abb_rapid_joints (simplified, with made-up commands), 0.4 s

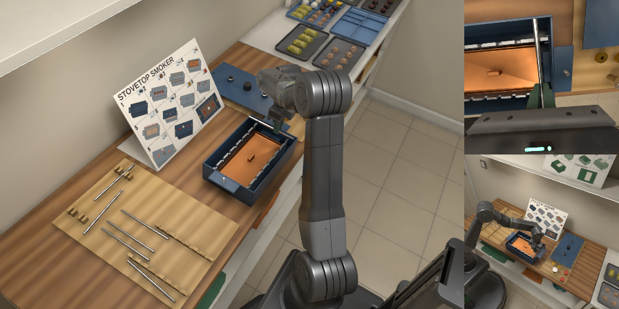R joints 45 42 72 0 66 -43, 412 -440 107, -1 1 -100, -3 -100 -1, 7. Torso joints 396. Base. Camera 95 477 1036, 31 -58 -75, -84 -54 7
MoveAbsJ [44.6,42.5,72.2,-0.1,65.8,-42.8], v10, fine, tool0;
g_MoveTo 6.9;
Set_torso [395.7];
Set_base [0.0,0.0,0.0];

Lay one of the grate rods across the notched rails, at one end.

MoveAbsJ [44.4,42.6,72.5,-0.1,65.3,-42.7], v10, fine, tool0;
g_MoveTo 0.0;
Set_base [0.1,0.1,0.0];
